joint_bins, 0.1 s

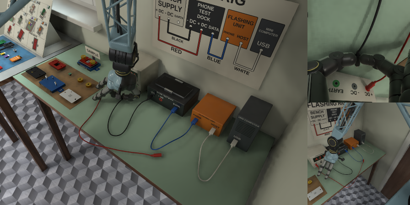R joints 15 54 27 114 -36 13 -92, 659 138 15, 8 24 -97, -62 77 14, 5, tips 0 -17 158, 30 111 168, 0 11 160, -30 114 165. Torso joints 580. Camera 248 -457 676, 52 50 -69, 71 -70 3

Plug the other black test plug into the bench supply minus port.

128 128 128 128 128 128 128 0 128 128 128 128 129 127 128 130 129 128 130 127 128
